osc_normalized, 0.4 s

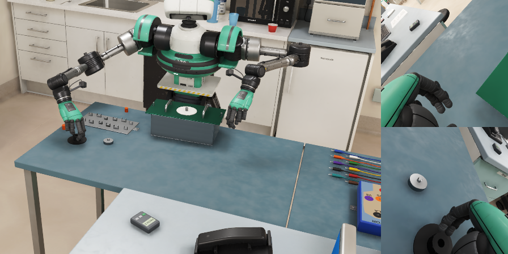R 621 -274 876, 0 0 -100, 52 85 0, 40, tips 15 19 125, 23 73 126, 7 74 125, -9 40 66, -21 39 59. L 450 329 971, 0 1 -100, -96 27 0, 23, tips 15 -28 125, 24 -66 125, 6 -66 126, -10 -40 66, -22 -39 60. Base. Camera 2049 599 1750, -86 -24 -45, -30 95 6

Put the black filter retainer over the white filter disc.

[0.000, 0.000, -0.027, 0.000, 0.000, 0.000, 0.51, 0.001, 0.039, 0.000, 0.000, -0.051, 0.000, 0.000, -0.042, 0.000, 0.000, 0.000, 0.000, 0.000, 0.000, 0.000, 0.000, 0.000, 0.000, 0.000, 0.000, 0.000, 0.52, 0.000, 0.000, 0.000, 0.000, 0.000, 0.000, 0.000, 0.000, 0.000, 0.000, 0.000, 0.000, 0.000, 0.000, 0.000, 0.000, 0.000, 0.000]
